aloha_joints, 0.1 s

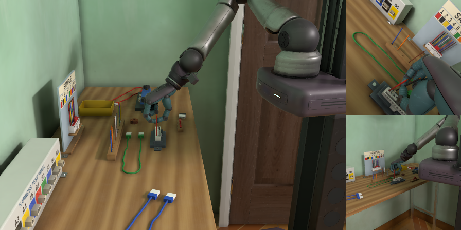R joints 80 69 57 122 39 -22 -104, 469 -127 72, 7 5 -100, 99 9 8, 0, tips 17 38 106, 19 51 108, 6 45 62, -10 42 56, -22 42 51. Torso joints 716. Base. Camera 689 1033 548, -22 -91 -35, -97 23 1
[1.397, 1.211, 1.000, 2.133, 0.675, -0.385, -1.814, 0.00, 0.017, 0.038, 0.106, 0.019, 0.051, 0.108, 0.006, 0.045, 0.062, -0.010, 0.042, 0.056, -0.022, 0.042, 0.051, 0.716, 0.000, 0.000, 0.000]

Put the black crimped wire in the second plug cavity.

[1.397, 1.235, 1.002, 2.136, 0.644, -0.417, -1.811, 0.01, 0.021, 0.061, 0.089, 0.026, 0.026, 0.082, 0.006, 0.045, 0.063, -0.011, 0.043, 0.056, -0.021, 0.041, 0.051, 0.716, 0.000, 0.000, 0.000]
